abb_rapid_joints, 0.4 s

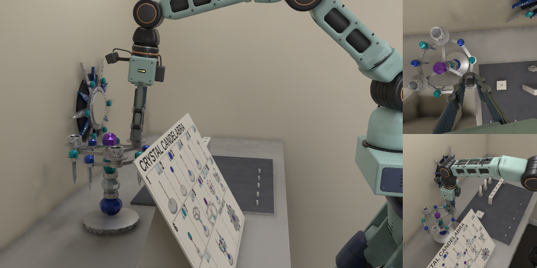R joints -22 45 -18 62 13 68 -6, 664 142 1017, 11 2 -99, 21 -98 1, 28. Torso joints 354. Base. Camera 338 1184 1268, 15 -96 -23, -99 -16 2
MoveAbsJ [-22.0,45.3,-17.5,62.5,13.1,67.7,-6.1], vmax, fine, tool0;
g_MoveTo 27.9;
Set_torso [353.6];
Set_base [0.0,0.0,0.0];

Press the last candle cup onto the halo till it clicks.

MoveAbsJ [-21.9,47.1,-17.2,62.8,13.2,66.3,-6.1], vmax, fine, tool0;
g_MoveTo 18.3;
Set_torso [352.6];
Set_base [0.0,0.1,0.0];
